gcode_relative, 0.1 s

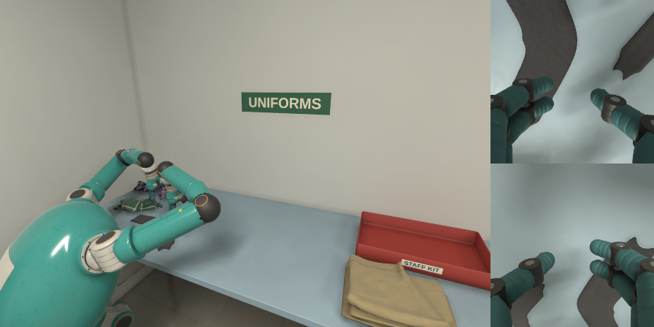R 429 -91 154, 26 0 -97, -97 0 -26, 35, tips 0 -26 145, 12 25 147, -12 25 147. L 423 110 151, 26 0 -97, 97 0 26, 36, tips 0 27 145, 12 -26 147, -12 -26 146. Base. Camera -42 -1067 735, 61 73 -32, 76 -65 -3

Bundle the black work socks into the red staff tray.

T1 G91 G1 X0.0 Y0.0 Z0.0 A0.0 B0.0 C0.0 S34.5
T2 G91 G1 X0.0 Y0.0 Z0.0 A0.0 B0.0 C0.0 S36.4
M100 (base) -0.1 6.1 -0.2
